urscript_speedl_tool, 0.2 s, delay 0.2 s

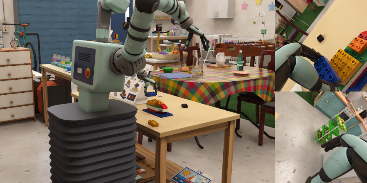R 275 129 1573, 0 100 0, 99 0 14, 81, tips 13 -10 103, 18 89 104, 3 90 105. L 83 446 2031, 0 100 -1, -90 0 -43, 59, tips 13 -4 105, 18 -77 107, 3 -75 105. Base. Camera 563, 0 21 98, 100 0 0

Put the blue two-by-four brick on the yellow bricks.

speedl(in_tool([-0.002, 0.001, 0.001, 0.00, 0.00, 0.00]), a=5) # right
rq_move(0) # right
set_thumb([0.000, 0.000, 0.000]) # right
set_index([0.000, 0.000, 0.000]) # right
set_middle([0.000, 0.000, 0.000]) # right
speedl(in_tool([0.045, -0.014, 0.008, 0.00, -0.02, -0.12]), a=5) # left
rq_move(114) # left
set_thumb([0.000, 0.000, 0.000]) # left
set_index([0.000, 0.000, 0.000]) # left
set_middle([0.000, 0.000, 0.000]) # left
set_base([0.000, 0.000, 0.00])
